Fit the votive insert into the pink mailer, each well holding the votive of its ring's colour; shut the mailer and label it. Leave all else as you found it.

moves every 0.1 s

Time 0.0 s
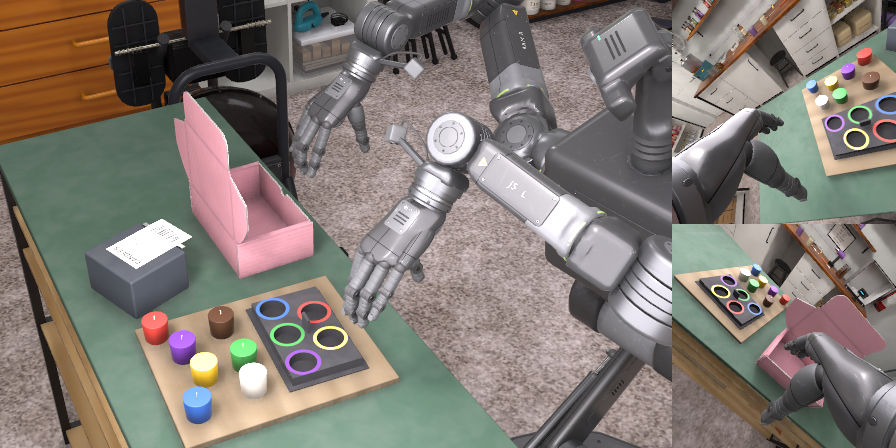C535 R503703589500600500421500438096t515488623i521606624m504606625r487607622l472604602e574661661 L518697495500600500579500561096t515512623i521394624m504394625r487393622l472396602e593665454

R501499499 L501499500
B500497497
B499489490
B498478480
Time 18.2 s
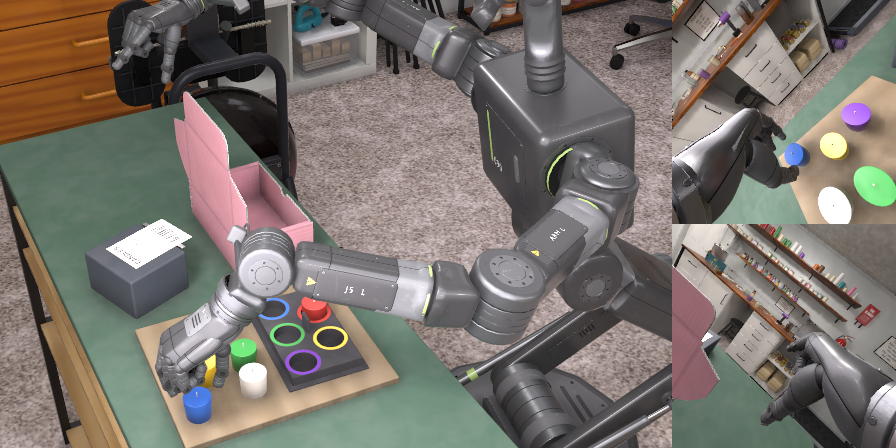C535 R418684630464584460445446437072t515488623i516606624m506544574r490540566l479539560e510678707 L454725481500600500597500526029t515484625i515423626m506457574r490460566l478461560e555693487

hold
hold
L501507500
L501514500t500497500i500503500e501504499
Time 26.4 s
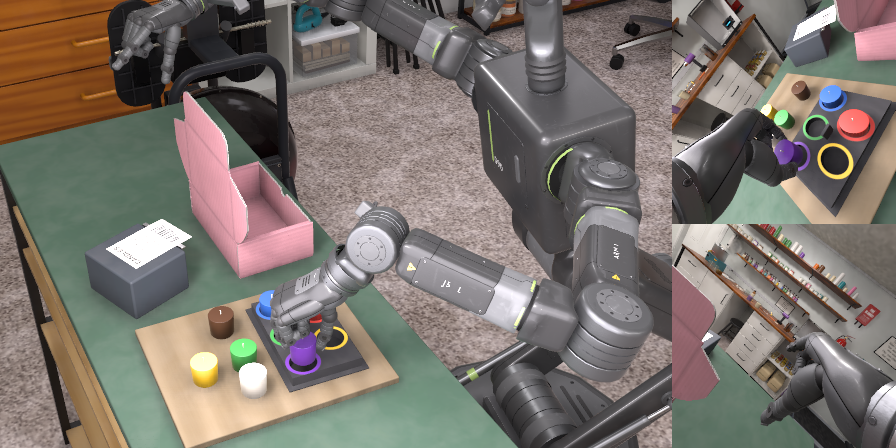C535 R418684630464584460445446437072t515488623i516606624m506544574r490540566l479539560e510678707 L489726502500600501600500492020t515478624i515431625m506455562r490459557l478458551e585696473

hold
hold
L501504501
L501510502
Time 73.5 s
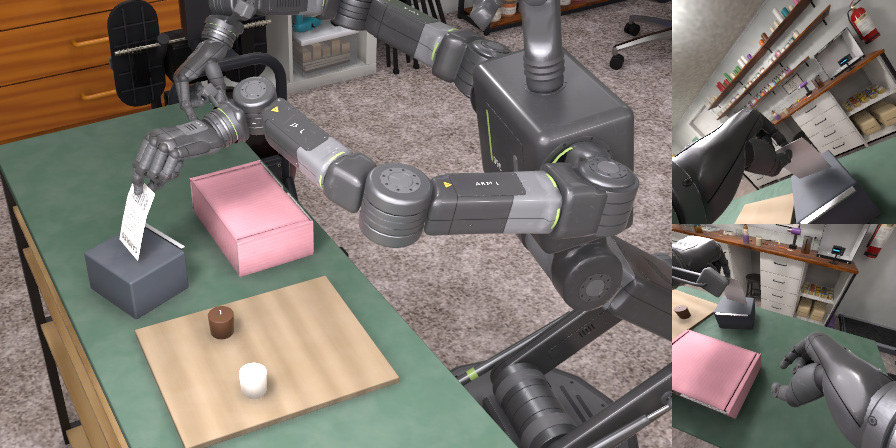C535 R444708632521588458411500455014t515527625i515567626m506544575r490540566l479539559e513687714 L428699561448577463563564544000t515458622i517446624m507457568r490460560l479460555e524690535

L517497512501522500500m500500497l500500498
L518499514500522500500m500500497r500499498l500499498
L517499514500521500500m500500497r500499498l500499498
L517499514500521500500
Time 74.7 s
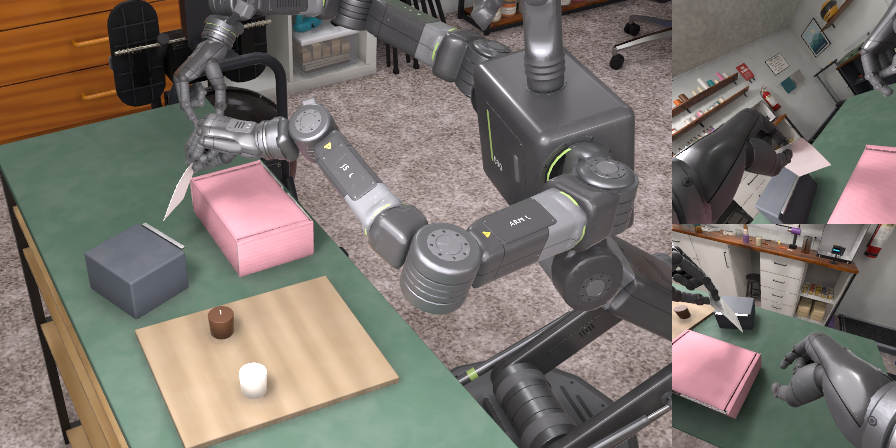C535 R444708632521588458411500455014t515527625i515567626m506544575r490540566l479539559e513687714 L446700579439578514576563481000t515458622i517446624m507455563r490457556l478458551e537695504

L516499513500521500500e510496487
L516499514501521500500e510493488
L516499514501522500500
L516498514500522500500
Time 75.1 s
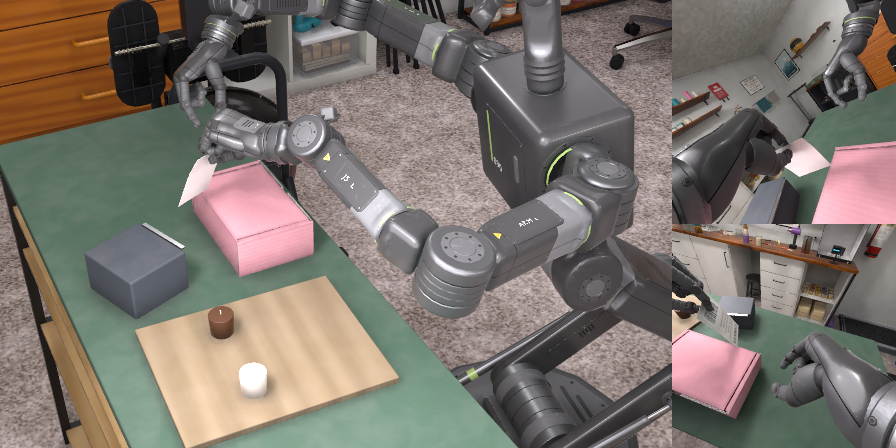C535 R444708632521588458411500455014t515527625i515567626m506544575r490540566l479539559e513687714 L452700586445578531567563460000t515458622i517446624m507455563r490457556l478458551e541693500

L515500514500522500500t502494498
L515499514500521499500
L515499514501521499500
R501499498t500498500i500501500 L515499513500521500500
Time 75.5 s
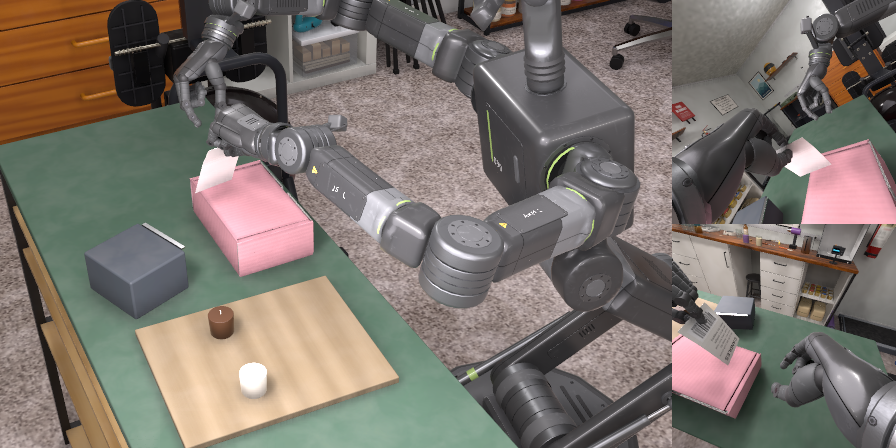C535 R444708632521588458411500455014t515527625i515567626m506544575r490540566l479539559e513687714 L458700592456578545554562443000t516458622i517446624m507455563r490457556l478458551e543688498

R504500492i500502500 L517504511500521500500
R508502484 L519510506500520500500
R515505473 L520524492501514500500
R520508465 L519536478
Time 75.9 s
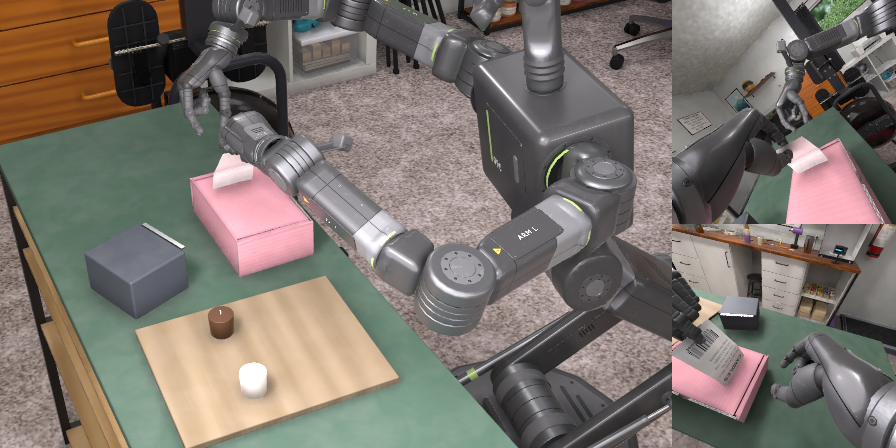C535 R447710626521588458411500455016t515525625i515569626m506544575r490540566l479539559e512687713 L464706592467578553541562433000t516458622i517446624m507455563r490457556l478458551e542700498

R522509460e493495490 L517541473t501493498
R521508462 L513535478t500494498
R516506470 L509529486
R511504480 L506523491e509514495
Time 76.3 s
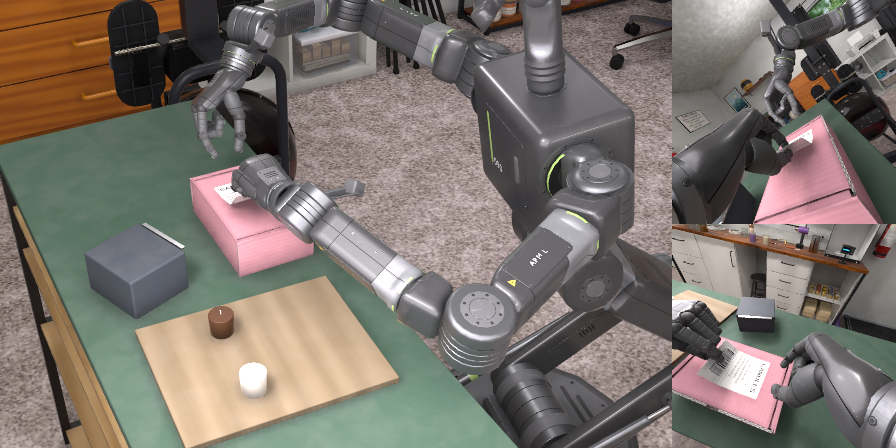C535 R454713612521588458411500455016t515525625i515569626m506544575r490540566l479539559e509685709 L469720585467578553540563433000t516457623i517446624m507455563r490457556l478458551e549712492

R506501490 L503513496
L502505498
hold
R501499500500499500500
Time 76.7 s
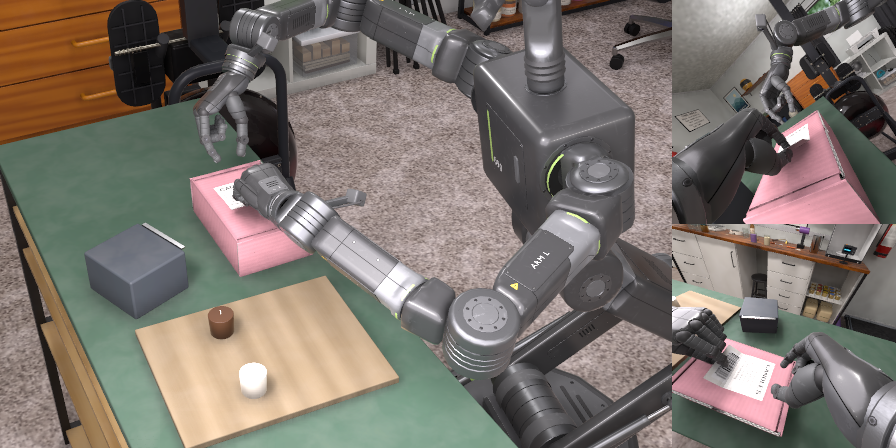C535 R455714611521588458411500455016t515525625i515569626m506544575r490540566l479539559e509685708 L469722584467578553540563433000t516457623i517445624m507455563r490457556l478458551e551713491

hold
hold
R501499500
R502502497
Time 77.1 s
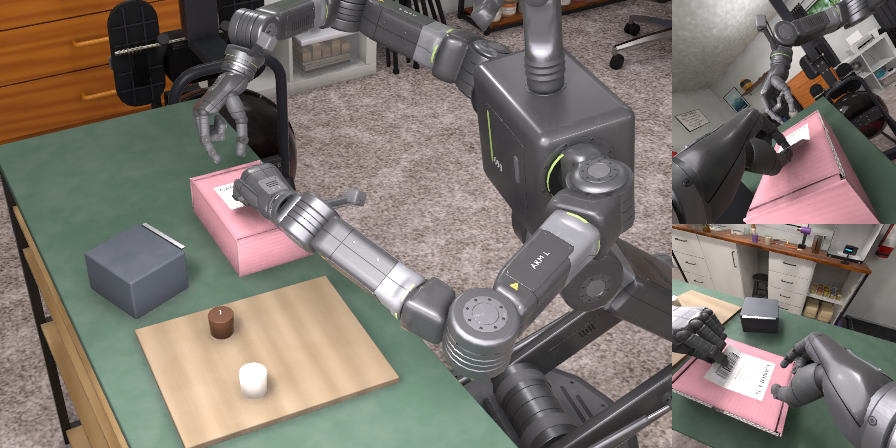C535 R455714611522588458411500454016t515525625i515569626m506544575r490540566l479539559e509685708 L469722584467578553540563433000t516457623i517445624m507455563r490457556l478458551e551713491

R505508492
R508515487 Lt500497499i500503499
R509519484 L501498500t501500500i500501500
R507519486 L500497501499500500500t500501500i500499500
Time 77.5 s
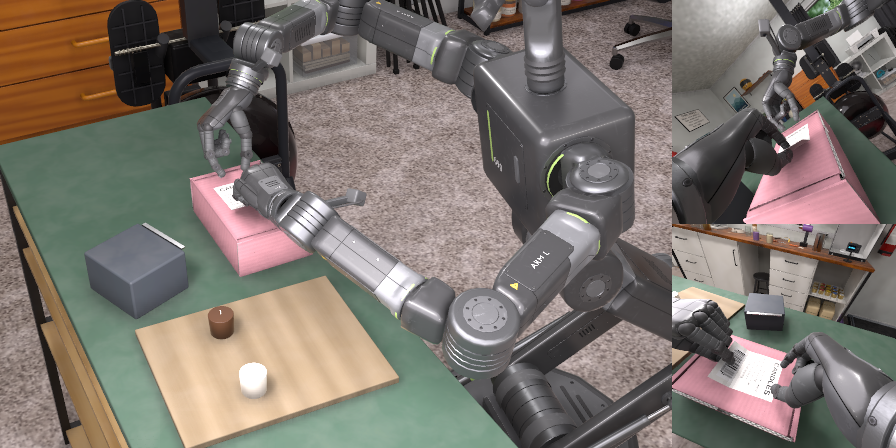C535 R457720606522588458411500454016t515525625i515569626m506544575r490540566l479539559e507686706 L469722584467578553540562433000t516458623i516445624m507455563r490457556l478458551e551713491

R505516491 L500496501497500499500t500502500i500498500
R503511497 L500495502496500497500t500502500i500497500
L500494502495500496500t500503500i500497500
L501495501493500496500t500503500
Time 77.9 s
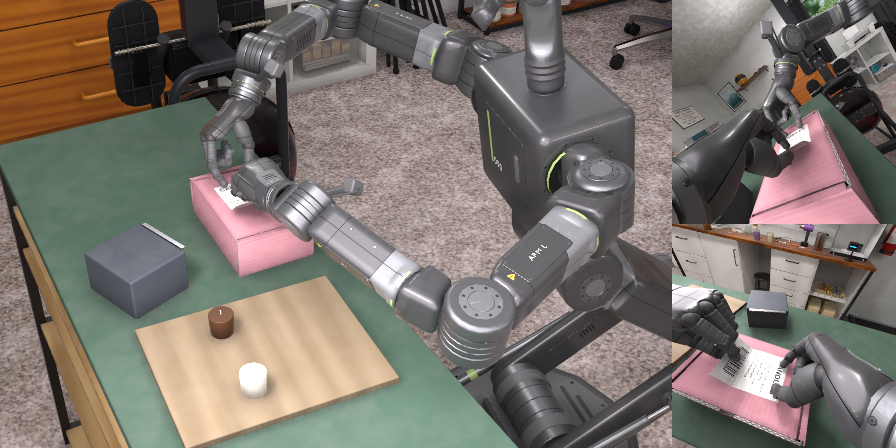C535 R458723604521588458411499454016t515525625i515569626m506544575r490540566l479539559e507687706 L469721585471582549542557430000t516462623i517442624m507455563r490457556l478458551e549709492

Rt500499500 L501495499492500496500i499500500
L503495496491500495500i500501500
Ri499501500 L505495492491500495500t500500499
Rt499499500 L508495486493500496500
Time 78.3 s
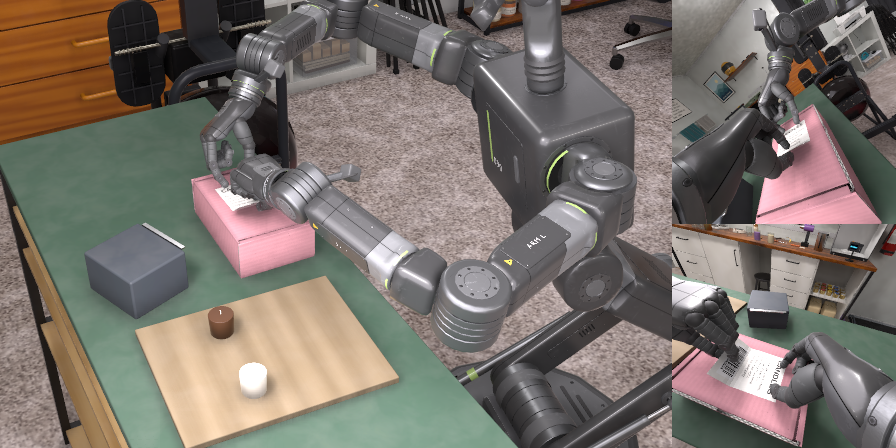C535 R458723604521588458411499454016t516525625i516568625m506544575r490540566l479539559e507688706 L470721583476589539546546423000t516463623i517443624m507455563r490457556l478458551e547703493

L510495480496499498500e511491490
L512497476e516497486
L512499477500500500500e517501486
Rt498499499i499503500 L510503482
